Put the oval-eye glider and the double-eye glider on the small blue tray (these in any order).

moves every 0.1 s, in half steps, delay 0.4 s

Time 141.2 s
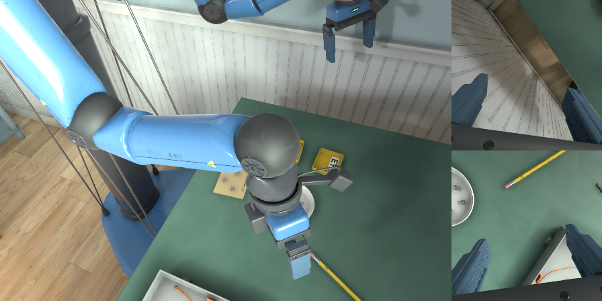C549 R517628309515599492530488405094e440591350 L572620434519598490406515468094e488592456

hold
R496500507501498498500
R493502519503498497500
R485504535506496492500
R480506554509492489500
R472508568511490487500
R468508582513490482500
R467510589515488481500
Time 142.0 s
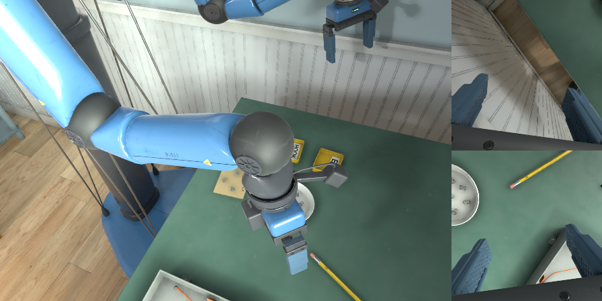C549 R516628312518598494531489406094e439591351 L572620434519598490406515468094e488592456

R465510589515486481500
R465510589515488481500
R465512589515488481500
R465512587515488481500
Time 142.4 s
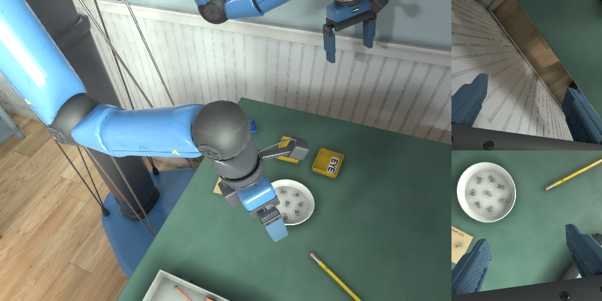C549 R511630326528596503536493407094e426596358 L572620434519598490406515468094e488592456

R467510587515488481500
R469510580514488483500
R472508568511490487500
R478506554508494491500
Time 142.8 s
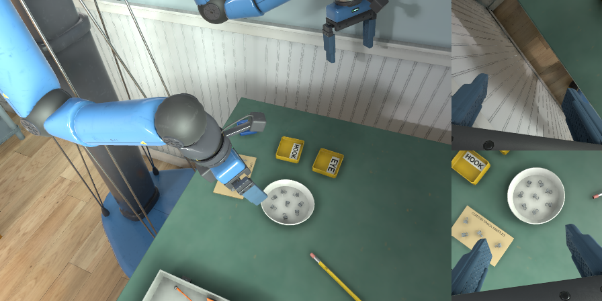C549 R502633348542589519546497411094e408598367 L572620434519598490406515468094e488592456

R486506537
R492504521
R496502509
R499500502500500500500
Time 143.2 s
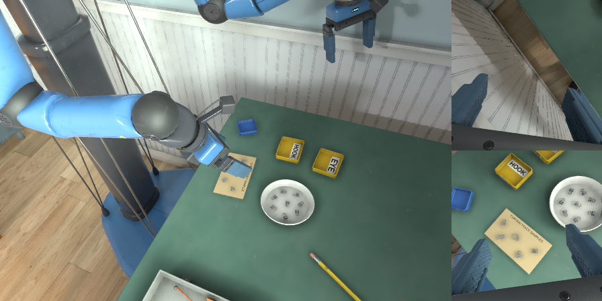C549 R495634365550582530552500415094e393597373 L572620434519598490406515468094e488592456

hold
R500500500500500500460
R501508496500502500460
R504520491500502500460
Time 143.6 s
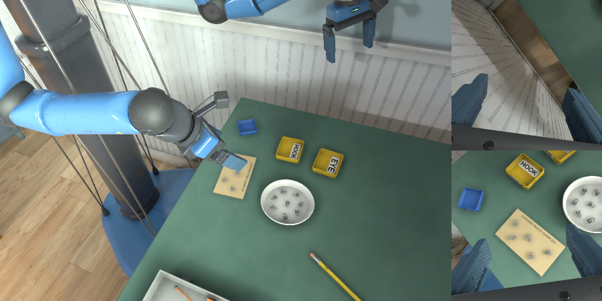C549 R494635369550581531553500415094e388596373 L572620434519598490406515468094e488592456

R504534486500504500500
R505546482500506500460
R505548482500506500460
R506546484500504500474
R504542486500504500500
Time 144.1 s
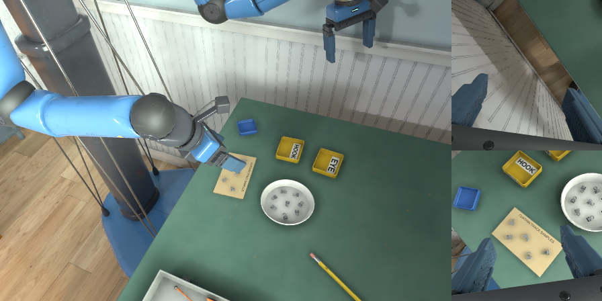C549 R494637368550581531552500415081e388596373 L572620434519598490406515468094e488592456

R503536489498504501500
R502530491498504501500
R500528494
R501524496
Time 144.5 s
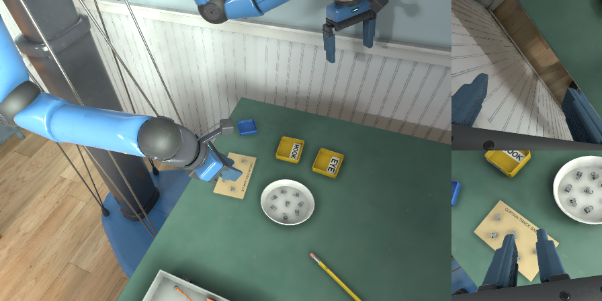C549 R496649364551581529548501412026e390597374 L572620434519598490406515468094e488592456

R502518499
R500512500
R498510501
hold
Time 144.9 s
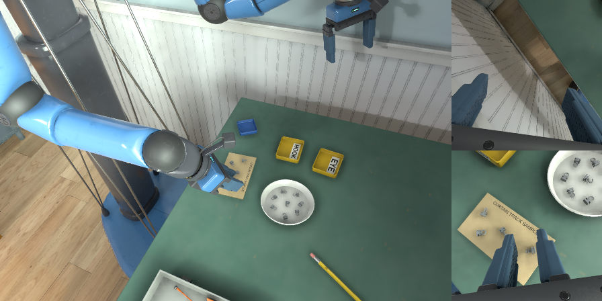C549 R496656362552581527546500411026e391597373 L572620434519598490406515468094e488592456

hold
R500500500500500500483
R500500500
hold
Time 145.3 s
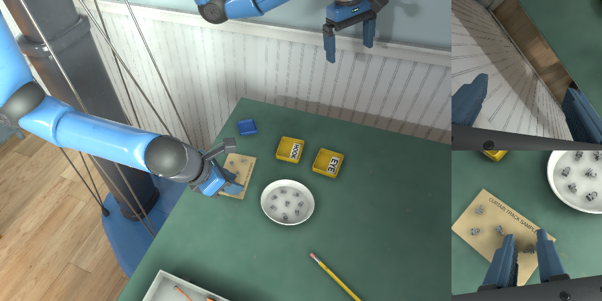C549 R496659362552581527546500411026e392597373 L572620434519598490406515468094e488592456

hold
hold
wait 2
R500494500
R500484500500500500496
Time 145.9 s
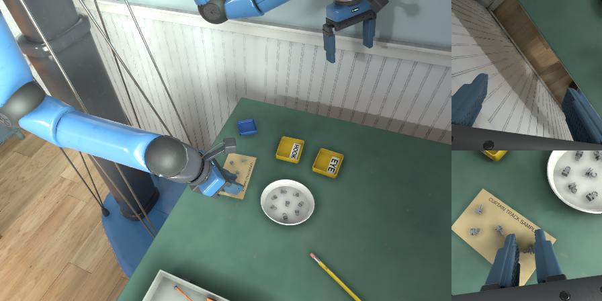C549 R496659362552581527546500411015e392597373 L572620434519598490406515468094e488592456

R500476506500500500504
R501470512
R504472513
R504480513
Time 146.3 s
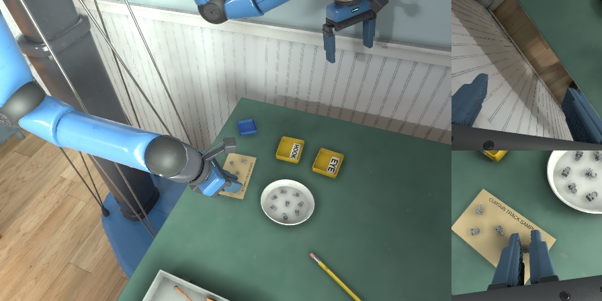C549 R496658362552581527546500411013e392597373 L572620434519598490406515468094e488592456

R503490512
hold
hold
R501500502
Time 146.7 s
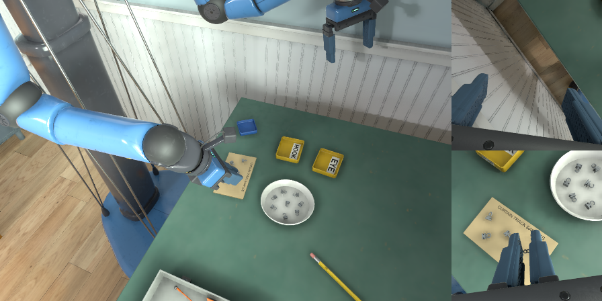C549 R497653364552581527546500411013e391597373 L572620434519598490406515468094e488592456

R501498512
R504496528499498498500
R508496548501496498500
R511496568502496499500
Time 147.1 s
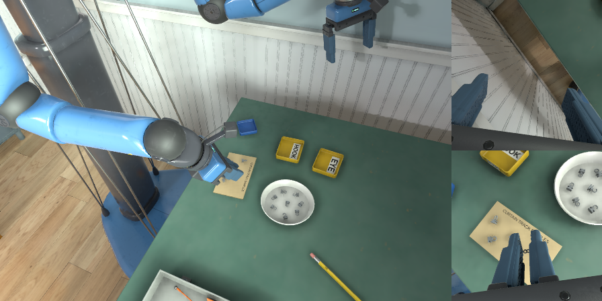C549 R497651366552581527546500411013e390597373 L572620434519598490406515468094e488592456

R514494583502496499500
R517492593502494499500
R517494593502494499500
R515494589501494498500
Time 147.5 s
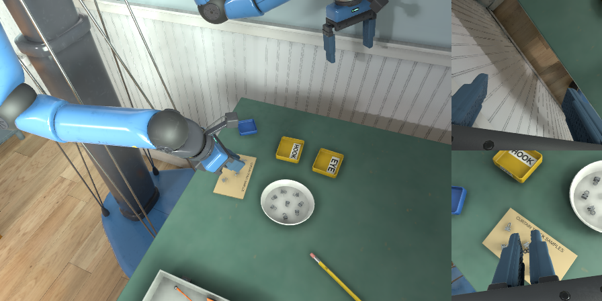C549 R498651374552581528548500412013e389597371 L572620434519598490406515468094e488592456

R513494582501494498500
R513494573502494499500
R510504564
R509512554500496500500
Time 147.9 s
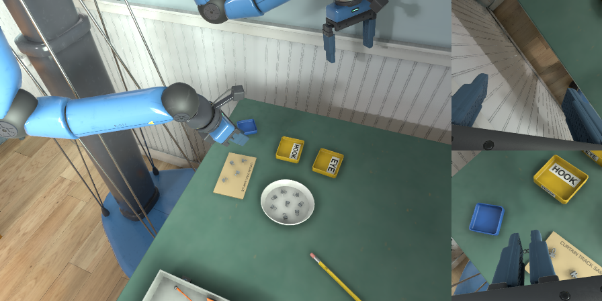C549 R502650394551580530551500414013e392597366 L572620434519598490406515468094e488592456

R506524536
R503532518
R500532508502498499500
R499526502
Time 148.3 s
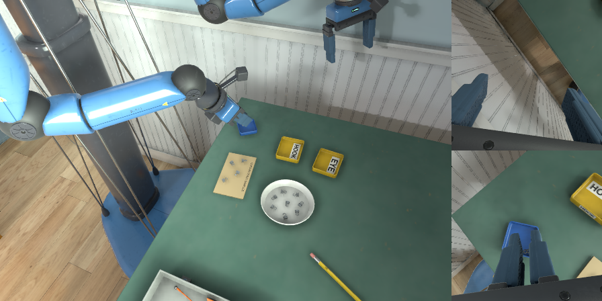C549 R504650410551580532554500416013e398598365 L572620434519598490406515468094e488592456

R499516498
R500510500
hold
hold
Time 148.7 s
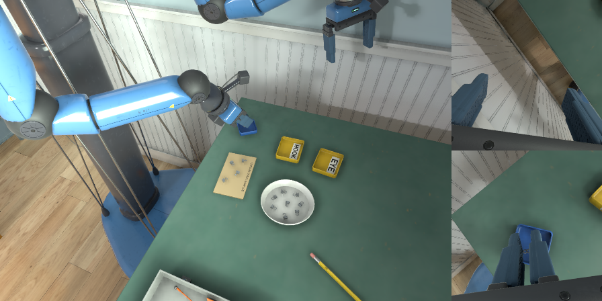C549 R505657414550580534556500417013e402598365 L572620434519598490406515468094e488592456

hold
R499500498500500500510
R499500498500500500504
hold
